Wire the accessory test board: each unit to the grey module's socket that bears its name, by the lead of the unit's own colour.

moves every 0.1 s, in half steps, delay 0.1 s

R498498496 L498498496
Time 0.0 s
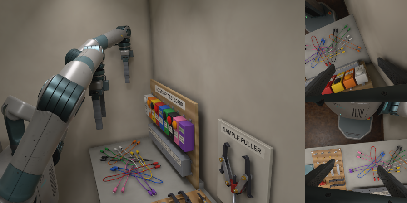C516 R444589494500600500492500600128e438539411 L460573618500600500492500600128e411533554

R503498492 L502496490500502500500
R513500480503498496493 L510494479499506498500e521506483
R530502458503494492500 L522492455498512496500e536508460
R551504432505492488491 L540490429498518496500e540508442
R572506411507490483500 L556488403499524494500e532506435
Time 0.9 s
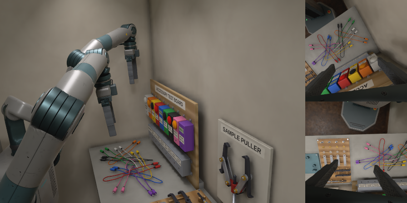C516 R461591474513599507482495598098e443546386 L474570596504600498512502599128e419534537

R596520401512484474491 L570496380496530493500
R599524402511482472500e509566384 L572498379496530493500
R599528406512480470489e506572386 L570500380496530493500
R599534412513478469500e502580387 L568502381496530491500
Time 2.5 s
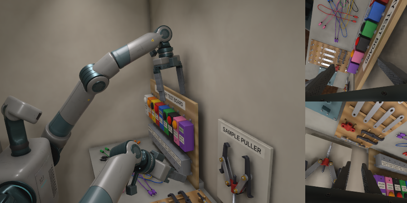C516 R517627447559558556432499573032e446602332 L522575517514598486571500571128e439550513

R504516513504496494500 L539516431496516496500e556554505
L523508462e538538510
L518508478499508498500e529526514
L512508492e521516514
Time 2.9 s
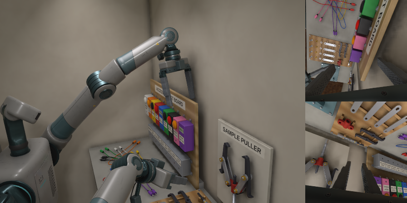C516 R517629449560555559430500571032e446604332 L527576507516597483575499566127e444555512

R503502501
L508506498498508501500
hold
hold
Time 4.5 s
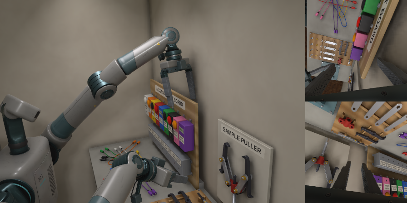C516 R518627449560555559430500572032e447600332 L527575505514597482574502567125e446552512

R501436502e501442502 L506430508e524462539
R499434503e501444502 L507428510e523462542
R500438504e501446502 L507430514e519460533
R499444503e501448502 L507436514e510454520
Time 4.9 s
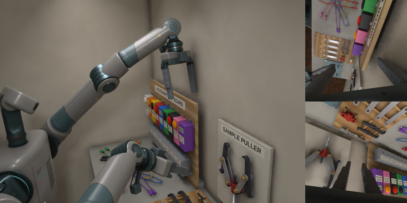C516 R518617449560555559430500572032e446591332 L527566503512597481576503565125e449546516

R499450503e500450500 L507438514e503450505
R499448503e500450500 L509438513e504450509
R499450503e502450499 L509440513e501446502
R499446503e500448500 L509438513e503446505
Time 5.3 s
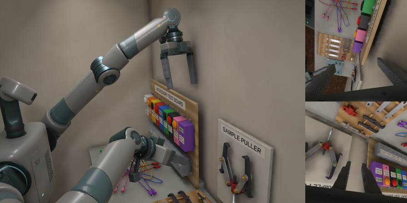C516 R518608449560555559430500572032e447582332 L527557504512597481576503564125e449537516

R500446504e500446500 L509436513e504446507
R500444504e500446500 L507434514e506448513
R500446504e500448500 L507438514e504450509
R501450502e500452500 L507440514e502450504
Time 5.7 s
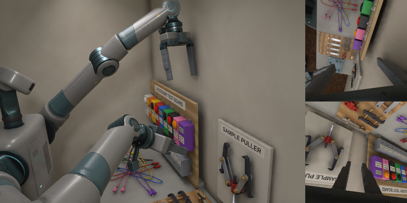C516 R518599449560554559430500572032e447573332 L527547504512597481576503564125e449528517

R501450502e500452500 L509440513e503450505
R501450502e500450500 L509440513e502446504
R499446503e500448500 L509438513e504448507
R499446503e500448500 L507436514e504448507
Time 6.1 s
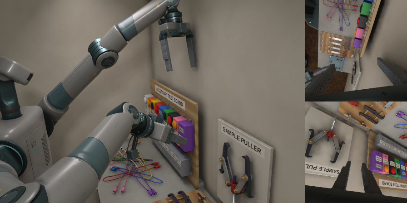C516 R518591449560555559430500572032e447567332 L527540504512597481576503564125e449521516

R499446503e500448500 L507438514e502448508
R500448504e500450500 L509440513e503450510
R500450504e500450500 L509440513e499448503
R500452504e502452499 L509442513e497444495
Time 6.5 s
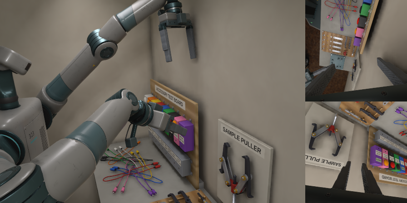C516 R518582449560555559430500572032e447558332 L527531504512597481576503564125e449512516

R502460504e502454499 L509452513e488438479
R501470502e502466499 L509462513e489452483
hold
hold
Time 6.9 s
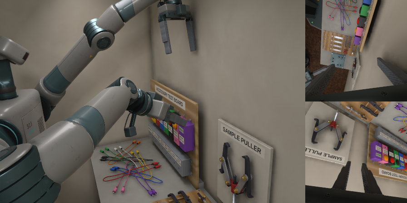C516 R518575449560555559430500572032e447549332 L527524504512597481576503564125e447502513

hold
hold
B500500503
B498501511
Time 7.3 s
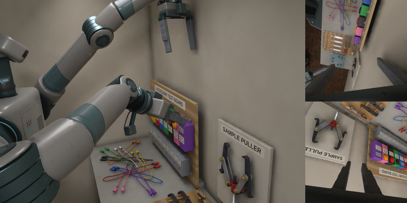C516 R518575449560555559430500572032e447549332 L527523504512597481576503564125e447501513

R500498504 B495503525
B492504539
B489506552
B487507562
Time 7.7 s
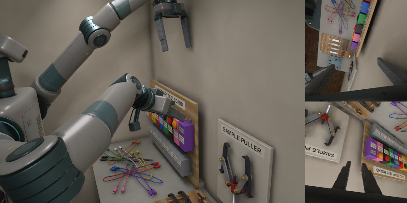C516 R517575462555554564424499565032e454549339 L523522518515597484572500569127e442501519

B486507569
L488494499 B485507573
B484507576
B484507576
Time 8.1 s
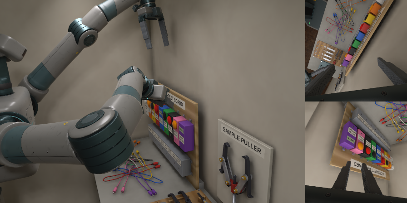C516 R509575499541555573413500549032e471549363 L503522556519597487556500583128e424501537

B485507574
B486507568
B488506560
B490505549
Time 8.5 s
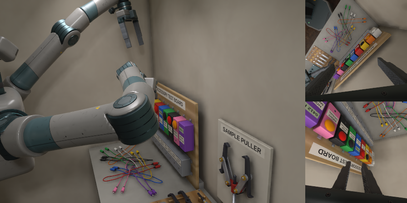C516 R491575536523555580404500527032e487549398 L472522590522597492535500594128e397501554

B493504536
B496502522
hold
hold
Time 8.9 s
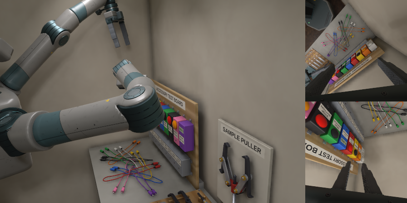C516 R483574546517555582402500520032e489549408 L461522598523597493528500596128e388501558

hold
hold
hold
hold
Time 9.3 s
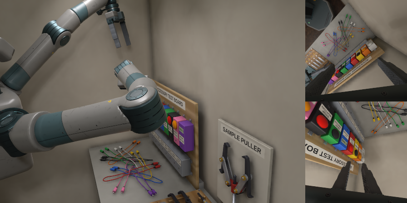C516 R484575545517555582402500520032e490549408 L462522598522597494528500596128e388501558

hold
hold
R498500501
R498510501500504500500
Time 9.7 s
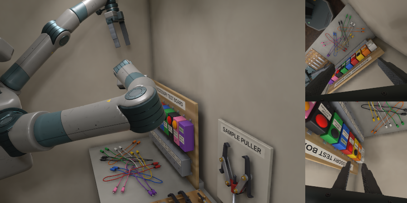C516 R484575546517555582402500520032e490549408 L462522598522597494528500596128e388501558

R498526501498508501497
R501554502496516500500
R505582502494524501497
R510606502494530501500
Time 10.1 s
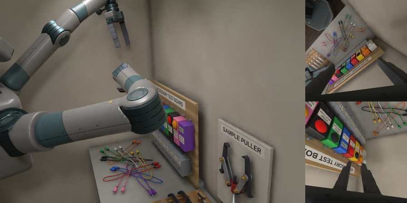C516 R485580546521556580403500526028e490550409 L461522598522597494528500596128e388501558

R510620502492536502497e522544554
R511628499493538504500e520548564
R509628500493538504500
R511628499493538504500
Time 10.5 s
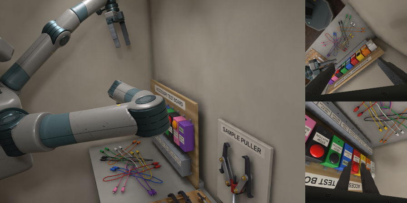C516 R487603546538560571412500547025e494559420 L462522598522597493528500596128e388500557

R509628500493538504496
R509630500491538504500
R508630498492538506500
R508630498494538505500e502576580
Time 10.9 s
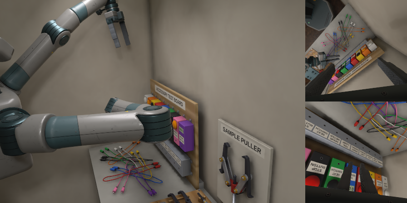C516 R490626546550564558424500565021e496571433 L461522598522597494528500596128e388500557

R507630496494538505500
R507630496494538505500
R507626496494538505500
R508622498495536507500
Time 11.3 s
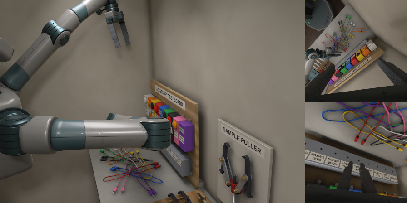C516 R491648545559568544440500580021e495585446 L461522598522597494528500596128e388500557

R509610500496530504500
R510586502497520504500
R508558503498512501500
hold
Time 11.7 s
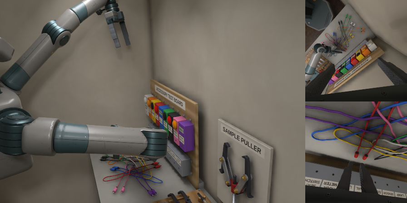C516 R493663546562571534452500588021e493594452 L461522598522597494528500596128e388500557

R500510500500502500500
hold
hold
hold
hold
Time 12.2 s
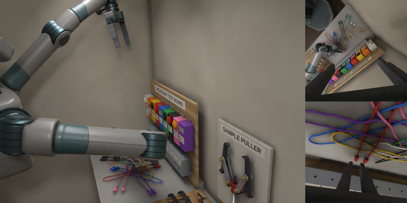C516 R494666546563571533453500588021e493596453 L461522598522597494528500596128e388500557

hold
R496496500
R494494501
hold
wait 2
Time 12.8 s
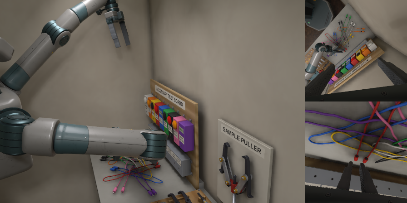C516 R493665546563571533453500588021e493596453 L461522598522597494528500596128e388500557

R503506501500502500500
R507516501500504500500
R511526504
R511530504
R509530504500502500500
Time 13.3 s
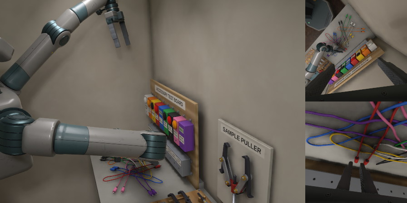C516 R495668546563571532455500589021e492597454 L461522598522597494528500596128e388500557

R506526504
R504516503
hold
R498500501
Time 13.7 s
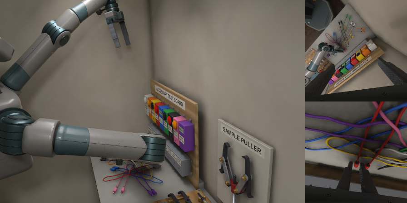C516 R497673547563571531455500590021e492600454 L461522598522597494528500596128e388500557

hold
R497498499500500500479
hold
hold
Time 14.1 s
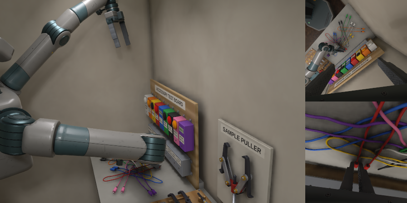C516 R496673547563571531455500590012e492600454 L461522598522597494528500596128e388500557

hold
R496492500
R492478497
R486456494502502499500
R480432487502504499500
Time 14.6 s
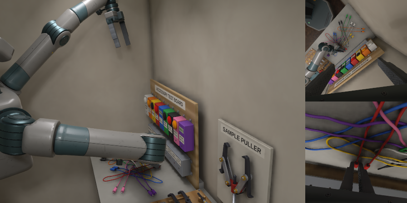C516 R496671546563571531455500590012e492599454 L462522598522597494528500596128e388500557

R483420484501510497500
R491420487500514496500
R503434492500518496500
R512454501500518496500
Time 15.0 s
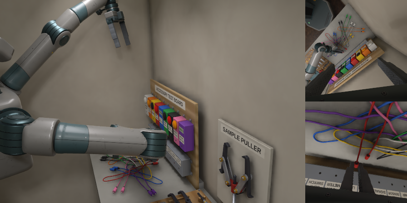C516 R494659544566570529460500592012e493593455 L461522598522597494528500596128e388500557

R521472505501516497500
R527490509501510497500
R526498507
hold
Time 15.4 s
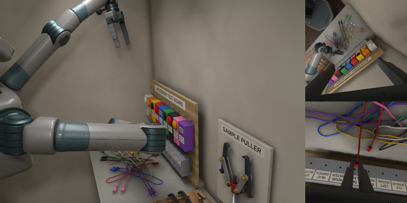C516 R498655545569569523468500595012e493592457 L461522598522597493528500596128e388501557

hold
hold
hold
hold
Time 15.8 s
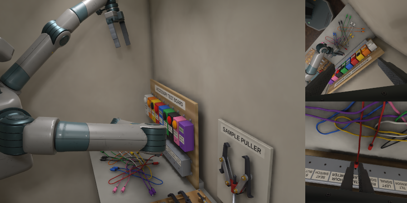C516 R499655545569568523468500595012e493592457 L461522598522597494528500596128e388500557

R506498504
R514498506
R521498510
R521498510
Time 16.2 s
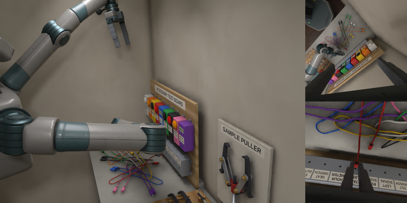C516 R501655546569568523468500595012e493592457 L461522598522597494528500596128e388500557

R520498508
R521496507
R523496506
R529496508
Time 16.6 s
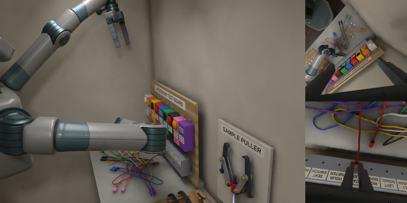C516 R504655547569569523468500595012e493591457 L461522598522597494528500596128e388500557

R524498508
R519498506
R504498503
R496496500
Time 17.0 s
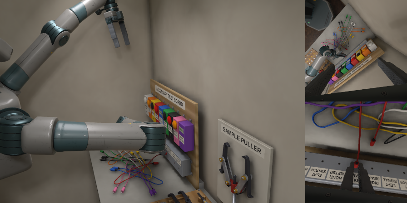C516 R506655548568570523468500595012e493591457 L461522598522597494528500596128e388501558

R495496498
hold
R495496498
hold
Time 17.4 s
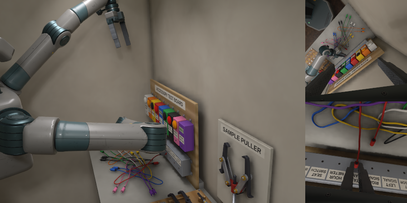C516 R506655548569569523468500595012e493591457 L462522598522597493528500596128e388501558

hold
hold
R495496498500500500510
R495496498500500500507
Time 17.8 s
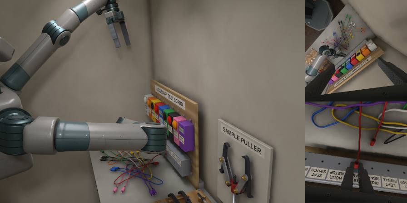C516 R506655548569569523468500595012e493591457 L462522598522597494528500596128e388500557

hold
hold
R494494501
R488486499
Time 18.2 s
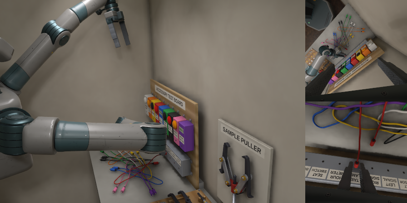C516 R505655547569569523468500595019e493591456 L461522598522597494528500596128e388500557

R476474496
R465462493500498500500
R450454503498486501503
R438448520498468501500
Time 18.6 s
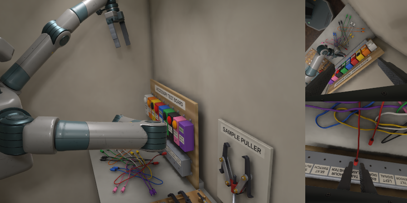C516 R501651547569569524467500595019e493589457 L461522598522597493528500596128e388500557

R434452537498452501500
R436462550498442501500
R441482556498436501500
R447498560500432500500
